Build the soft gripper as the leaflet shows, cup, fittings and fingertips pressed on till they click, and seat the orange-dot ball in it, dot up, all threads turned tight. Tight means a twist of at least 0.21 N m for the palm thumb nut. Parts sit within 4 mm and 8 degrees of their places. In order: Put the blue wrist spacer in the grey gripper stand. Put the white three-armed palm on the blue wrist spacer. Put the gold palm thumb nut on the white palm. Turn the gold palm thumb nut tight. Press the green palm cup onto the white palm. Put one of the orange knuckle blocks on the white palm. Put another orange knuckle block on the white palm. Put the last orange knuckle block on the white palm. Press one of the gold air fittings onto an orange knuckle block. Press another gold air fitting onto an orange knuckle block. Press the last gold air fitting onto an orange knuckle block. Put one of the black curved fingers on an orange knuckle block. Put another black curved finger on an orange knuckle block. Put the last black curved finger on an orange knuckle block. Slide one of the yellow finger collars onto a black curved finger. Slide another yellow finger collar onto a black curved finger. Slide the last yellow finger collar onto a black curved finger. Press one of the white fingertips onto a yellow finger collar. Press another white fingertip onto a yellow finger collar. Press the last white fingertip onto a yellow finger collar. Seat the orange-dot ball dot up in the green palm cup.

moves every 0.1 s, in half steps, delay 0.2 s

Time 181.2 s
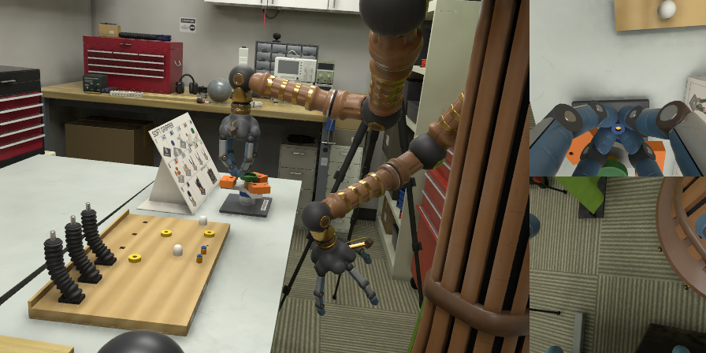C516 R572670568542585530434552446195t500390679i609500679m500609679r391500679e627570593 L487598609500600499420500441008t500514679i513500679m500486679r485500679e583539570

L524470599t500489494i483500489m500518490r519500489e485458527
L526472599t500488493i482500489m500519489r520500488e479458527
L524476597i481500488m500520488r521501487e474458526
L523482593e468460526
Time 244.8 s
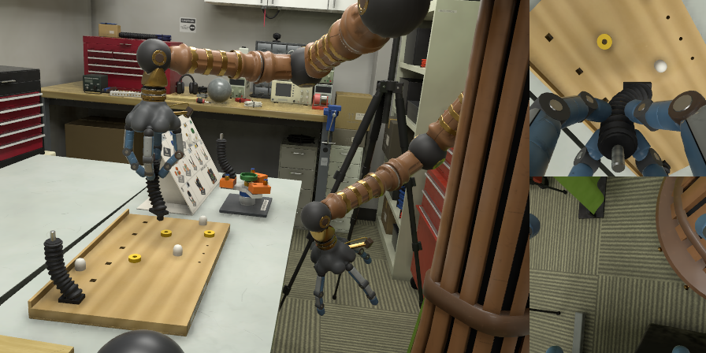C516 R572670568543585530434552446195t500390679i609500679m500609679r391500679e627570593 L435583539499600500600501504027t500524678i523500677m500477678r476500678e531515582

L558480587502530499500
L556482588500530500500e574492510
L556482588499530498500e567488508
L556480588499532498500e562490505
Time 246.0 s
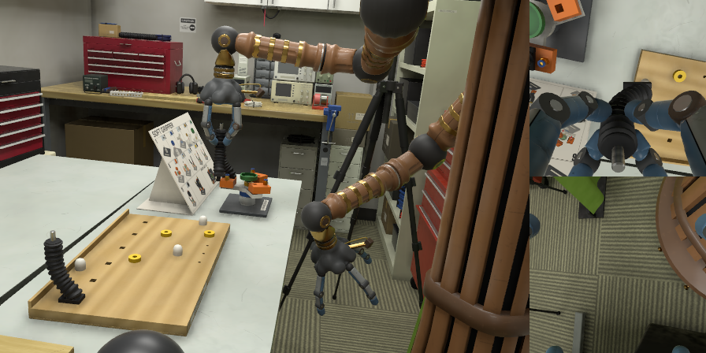C516 R572670568542585530434552446195t500390679i609500679m500609679r391500679e627570593 L474572601499600499576500435027t500524678i523500677m500477678r476500678e576509586

L558482585502532499500e523484500
L556482586500530500500e519480501
L556480588500530500500e511480503
L556480586502530499500e509486502
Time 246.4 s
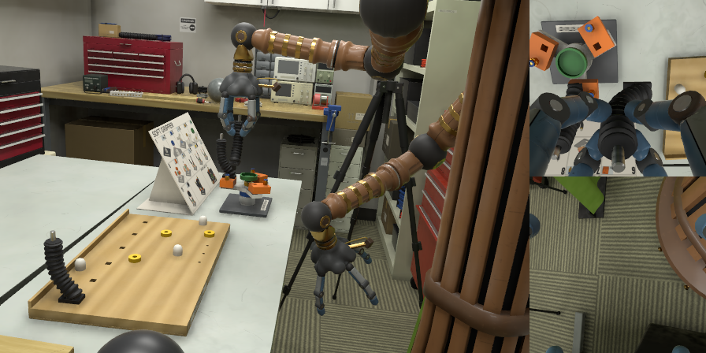C516 R572670568542585530434552446195t500390679i609500679m500609679r391500679e627570593 L486568621500600500558500418027t500523678i523500677m500477678r476500678e584507585

L556482586502532499500e503484503
L555488584502532499500e497484505
L555490582502530499500e493484506
L549498575502526499500e489490505
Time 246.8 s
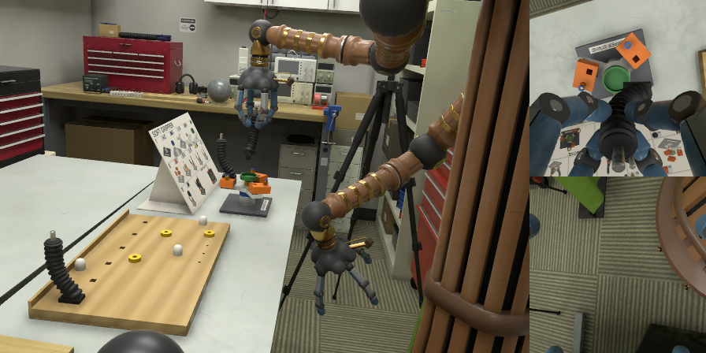C516 R573670568542585530434552446195t500390679i609500679m500609679r391500679e627570593 L499565641499600499536499407027t500523678i523500677m500477678r476500678e587503585

L542508567502524499500e485494504
L530522547502520499500
L518532526504514499500
L507536509504508499500
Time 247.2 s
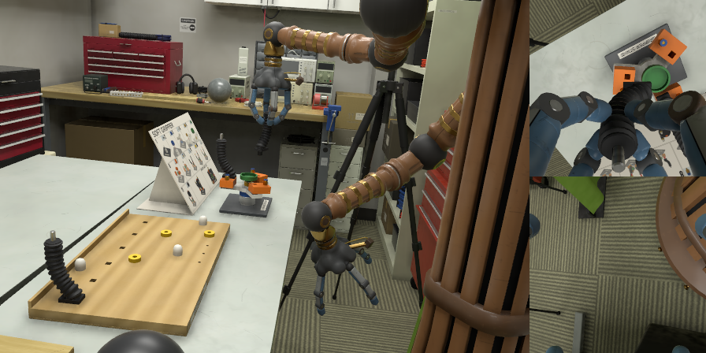C516 R573670568542586530434552446195t500390679i609500679m500609679r391500679e627570593 L509566657499600499517499401027t500523678i523500677m500477678r476500678e586500586

L500528500
L499516496
hold
hold
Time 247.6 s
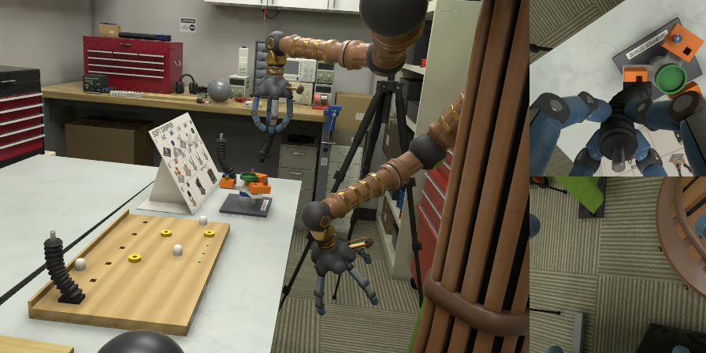C516 R573670568542585530434552446195t500390679i609500679m500609679r391500679e627570593 L511573660500600500512500401027t500523678i523500677m500477678r476500678e585504586

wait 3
L499500496
hold
L499498496
hold
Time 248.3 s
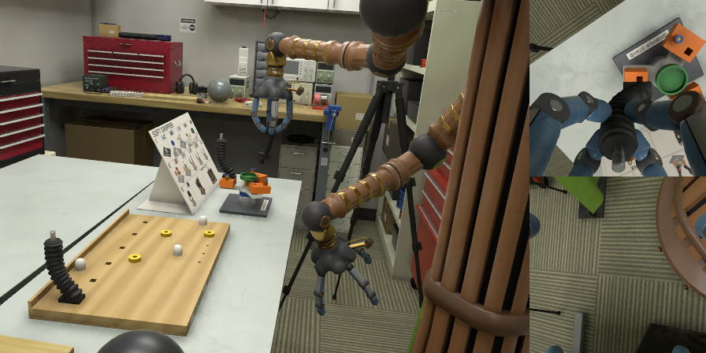C516 R573670568542585530434552446195t500390679i609500679m500609679r391500679e627570593 L510573660500600500512500401027t500523678i523500677m500477678r476500678e585504585

hold
L498510499498500501500
L494524500498500499500
L491534498498500499500
L494534500498500499500
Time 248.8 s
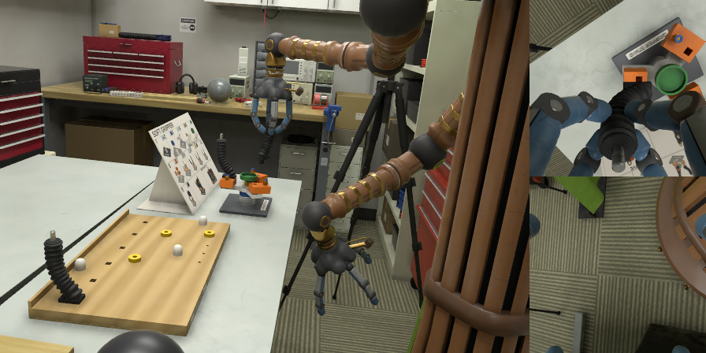C516 R573670568542586530434552446195t500390679i609500679m500609679r391500679e627570593 L510574660500600500512500401027t500523678i523500677m500477678r476500678e584505585

L498530499498500501500
L499522496498500501500e484504503
L501510496
hold
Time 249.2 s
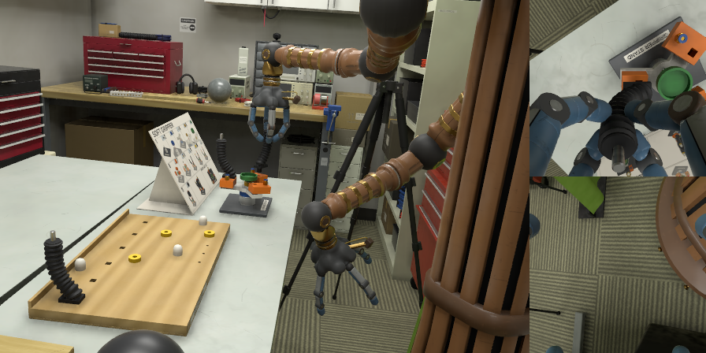C516 R572670568542585530434552446195t500390679i609500679m500609679r391500679e627570593 L509582660501600497512497401027t500523678i523500677m500477678r476500678e580508585

hold
L501498498
L501502498t500482489i475501485m499525486
L501504498
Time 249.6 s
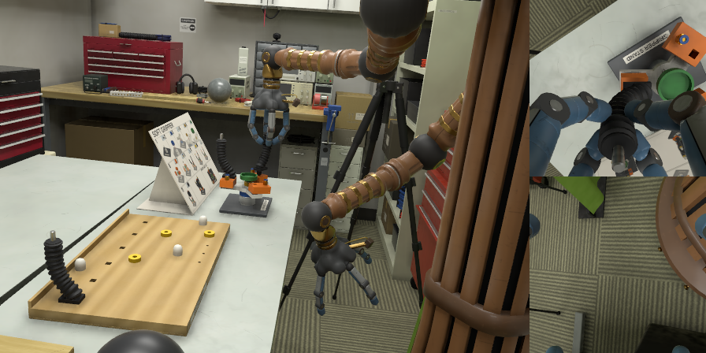C516 R573670568542585530434552446195t500390679i609500679m500609679r391500679e627570593 L509584660501600497512497401027t500523678i523500677m500477678r476500678e580508586

L499506498
L499508498
L501510498
L501508498
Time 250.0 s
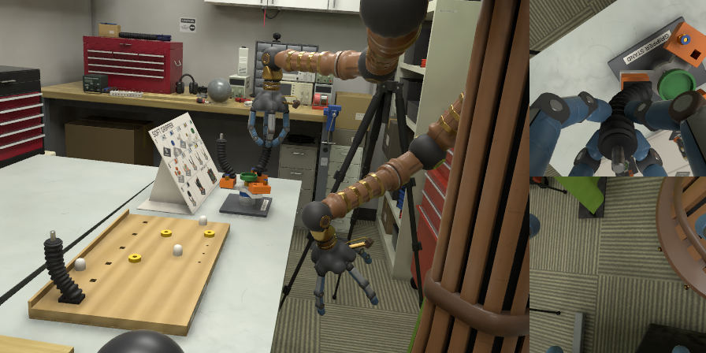C516 R573670568542585530434552446195t500390679i609500679m500609679r391500679e627570593 L509585660501600497512497401027t500523677i523500677m500477678r476500678e580509585

L501508498
L499508498
L499508498
L501508496
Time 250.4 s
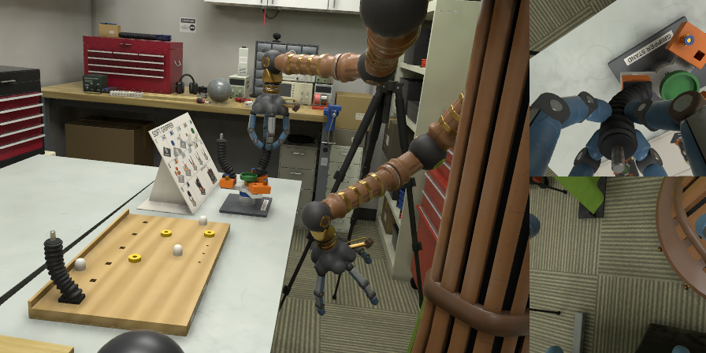C516 R573670568542585530434552446195t500390679i609500679m500609679r391500679e627570593 L509588660501600497512497401027t500523677i523500677m500477678r476500678e580510585

L501510496
L501508498
L499498498
hold
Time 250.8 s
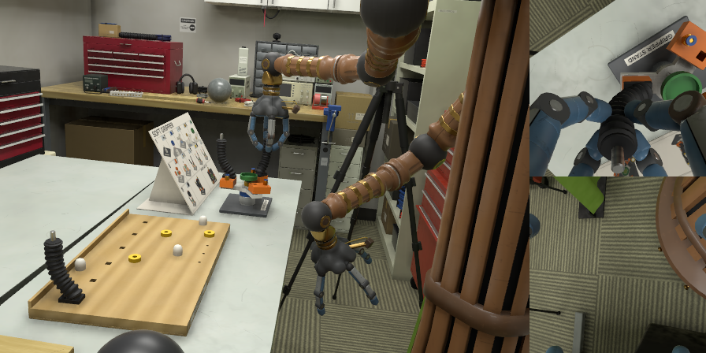C516 R573670568542585530434552446195t500390679i609500679m500609679r391500679e627570593 L509589660500600497512497401027t500523677i523500677m500477678r476500678e579511585

hold
hold
hold
hold
Lt500483490i478501487m499523487r523501487
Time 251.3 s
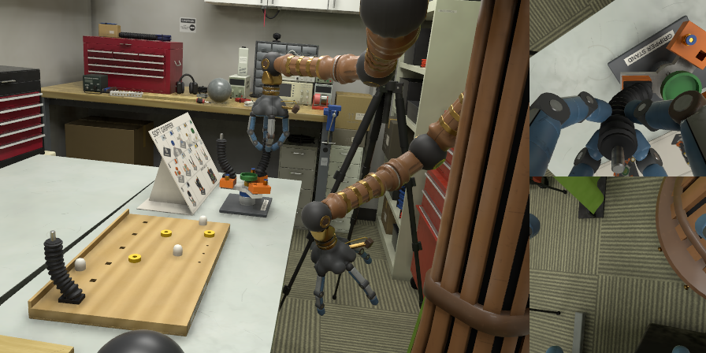C516 R573670568542585530434552446195t500390679i609500679m500609679r391500679e627570593 L509589660501600497512497401027t500523677i523500677m499477678r476500678e579511585

Lt500492496i490500495m500511495r511500495
Lt500501500i500500501m500500501r500500501
L501498496t500501500i501500500m500499500r499500500
Lt500501499i501500499m500499499r499500499
Lt500501499i502500499m500498499r498500499
Lt500503500i503500500m500496500r497500500
Lt500509501i510500501m500489500r490500500
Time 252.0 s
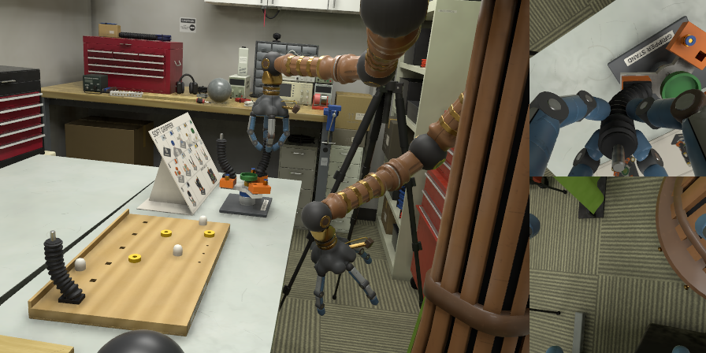C516 R573670568542585530434552446195t500390679i609500679m500609679r391500679e627570593 L509589660501600497512497401031t500526678i525500678m500475679r474500678e579511585

Lr492500500
Lr494500501
Li503500501m500498501
L499496498
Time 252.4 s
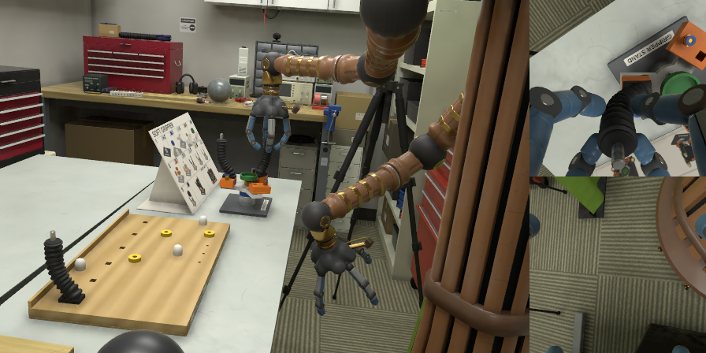C516 R573670568542585530434552446195t500390679i609500679m500609679r391500679e627570593 L509589660501600497512497401047t500534678i533500678m500467678r467500678e579511585

L499492498
L501480498
L501466498
L501448498
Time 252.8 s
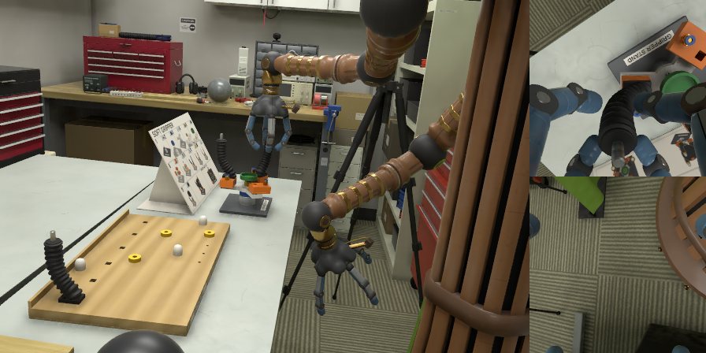C516 R573670568542585530434552446195t500390679i609500679m500609679r391500679e627570593 L509589660501600497512497401051t500535678i536500679m500464679r464500679e579511585

L499430498
L491418484500484500500e503460510
L480418460500460500500e510458507
L463438429499438502500e513476502
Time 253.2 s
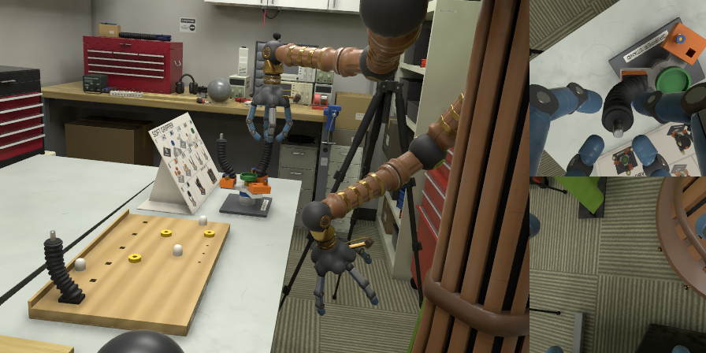C516 R573670568542585530434552446195t500390679i609500679m500609679r391500679e627570593 L509578660500600497512497401051t500535678i536500679m500465679r464500679e581507586

L447470401499422502500e510494499
L438492387499412502500e503508497
L435502383499410502500e494508500
L435508381498412501500e486506502
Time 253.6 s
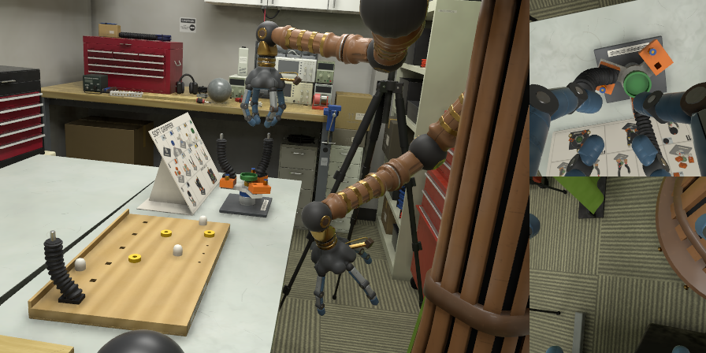C516 R573670568542586530434552446195t500390679i609500679m500609679r391500679e627570593 L501565646500600498553498415051t500535678i536500679m500465679r464500679e586501586

L437510381498412501500e476506505
L437510383497412503500e470510504
L435510383497412503500e464508506
L435510381499412502500e457502508
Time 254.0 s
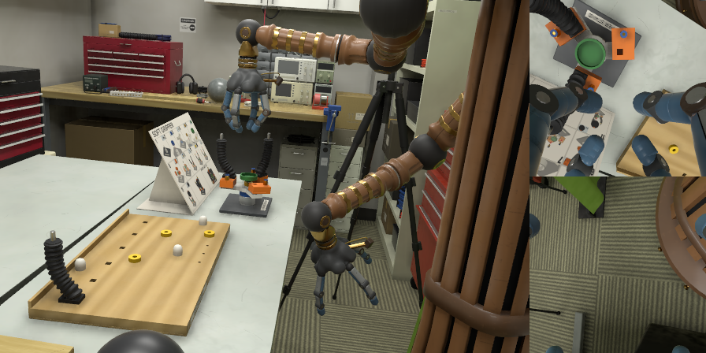C516 R572670568542585530434552446195t500390679i609500679m500609679r391500679e627570593 L487566620501600499595499468051t500535678i536500679m500465679r464500679e585502586

L437510381499412502500
L437508383498414501500
L438510385498414501500e434500509
L438508385499414502500e427496506
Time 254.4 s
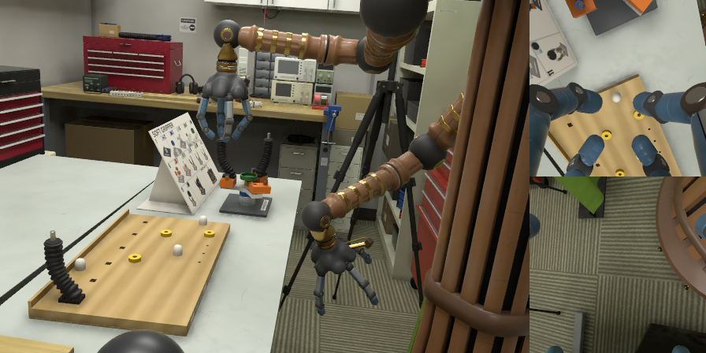C516 R572670568542585530434552446195t500390679i609500679m500609679r391500679e627570593 L473568595500600499594500535051t500535678i536500679m500465679r464500679e577503588

L440508384499414502500e422498504
L438508385499414502500e413498500
L438508385499414502500e410498497
L440506384499414502500e406500492
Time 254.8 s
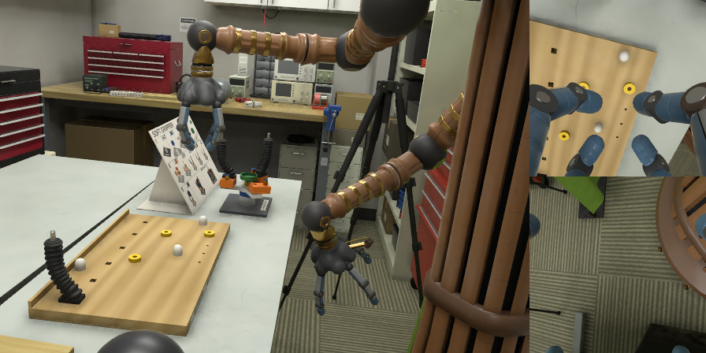C516 R572670568542585530434552446195t500390679i609500679m500609679r391500679e627570593 L459571569501600499552500586051t500535678i536500679m500465679r464500679e560502589

L440506384499414502500e401496487
L440508386499414502500e394492480
L440508386499414502500
L440506386499414502500
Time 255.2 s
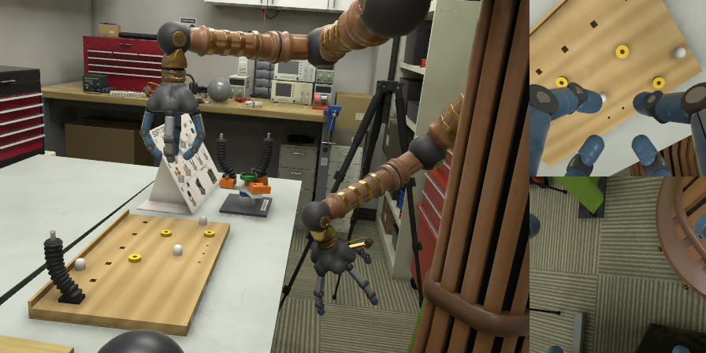C516 R572670568542585530434552446195t500390679i609500679m500609679r391500679e627570593 L446573547501600499495501600051t500535678i536500679m500465679r464500679e539501588

L440506386499414502500
L440508386499412502500e392492452
L440508386501414502500
L440506386501414502500
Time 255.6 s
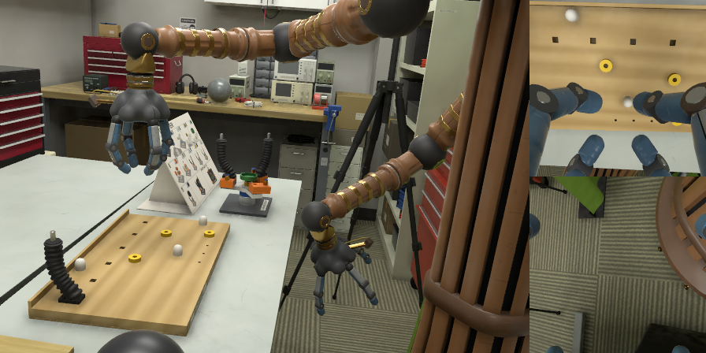C516 R572670568542585530434552446195t500390679i609500679m500609679r391500679e627570593 L430575518501600499428501569051t500535678i536500679m500465679r464500679e514499580

L440506386499414502500
L440510386499414502500e405494423
L441516388499414502500e410494418
L445530397499414502500e422506416
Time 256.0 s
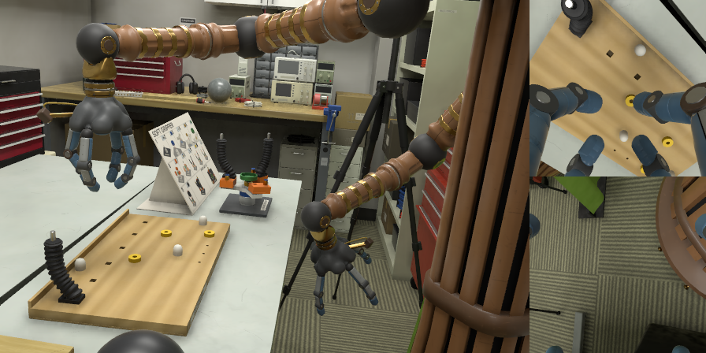C516 R572670568542585530434552446195t500390679i609500679m500609679r391500679e627570593 L418577496501600500401501517051t500535678i536500679m500465679r464500679e490498565

L451550410499418502500e437520420
L468570440499442504500e463532442
L490584478499474504500e489544470
L502580501
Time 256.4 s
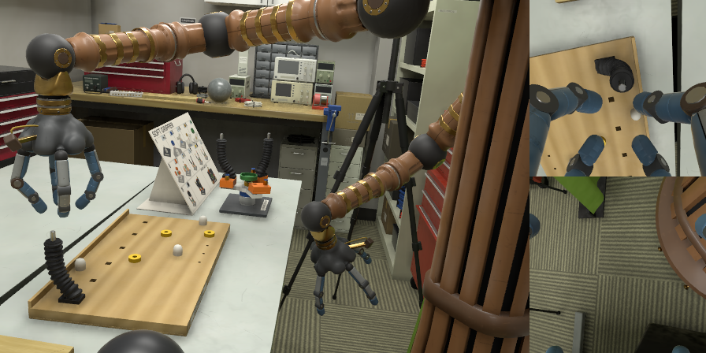C516 R572670568542585530434552446195t500390679i609500679m500609679r391500679e627570593 L405583472501600500412501452051t500535678i536500679m500465679r464500679e471498546

L504566505
L503552503
L502538501
L504520499
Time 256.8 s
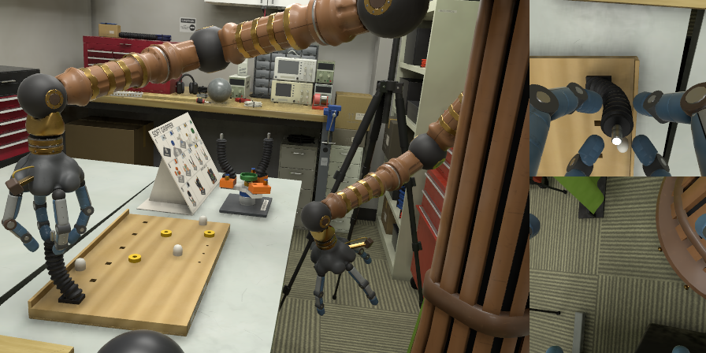C516 R572670568542585530434552446195t500390679i609500679m500609679r391500679e627570593 L402601467501600500424501435051t500535678i536500679m500465679r464500679e470507541

L502504499
L502498501
hold
hold
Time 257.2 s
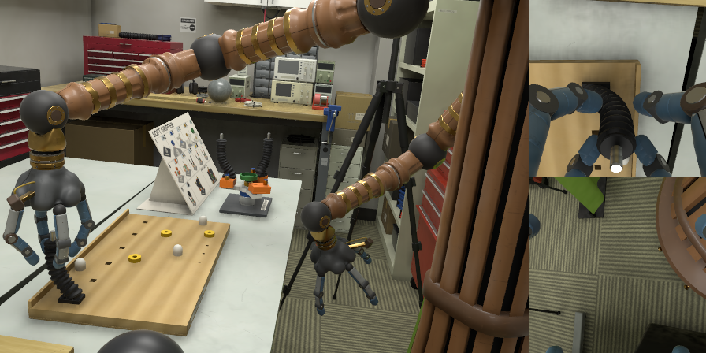C516 R572670568542585530434552446195t500390679i609500679m500609679r391500679e627570593 L402608467500600500423500436051t500535678i536500679m500465679r464500679e471510540

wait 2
L504498501
hold
L504496501
hold
